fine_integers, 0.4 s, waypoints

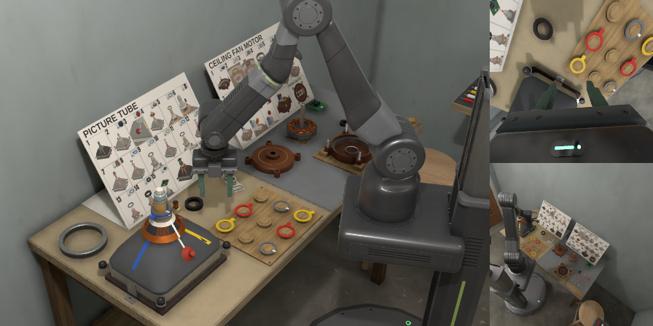R 497 46 139, 0 0 -100, -98 -21 0, 59. Base. Camera 152 1361 1198, 16 -80 -58, -98 -20 0
49677,4590,13856,-24414,19719,-13,5853,0,0,0

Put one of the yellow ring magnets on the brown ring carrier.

47804,2888,5325,-24833,19294,123,5852,11,-3,-4
